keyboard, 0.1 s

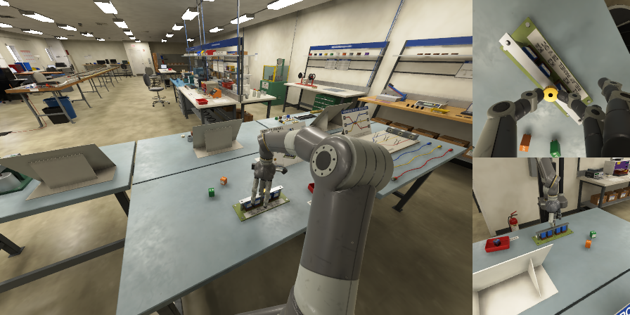R 138 586 606, 0 100 0, -30 0 -95, 22, tips 0 -25 175, 30 95 176, 0 20 178, -30 94 176. Base. Camera 696, 0 54 84, 100 0 0

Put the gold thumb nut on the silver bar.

> f2 x15
